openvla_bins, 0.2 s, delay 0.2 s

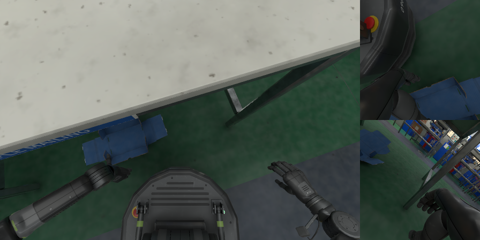R 400 230 632, -11 1 99, -41 -91 -4, 52, tips 15 13 125, 21 80 126, 4 80 126, -12 80 122, -27 83 110. L -308 215 723, -34 -33 88, -41 -79 -46, 96, tips 15 12 123, 21 -102 125, 4 -107 125, -12 -107 122, -28 -104 102. Base. Head 0 46. Camera 990, 0 -25 -97

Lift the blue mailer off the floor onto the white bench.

129 128 129 128 127 128 138 128 128 128 128 128 128 128 128 128 128 128 128 128 128 128 129 128 127 128 127 128 255 128 128 128 128 128 128 128 128 128 128 128 128 128 128 128 128 127 128 128 128
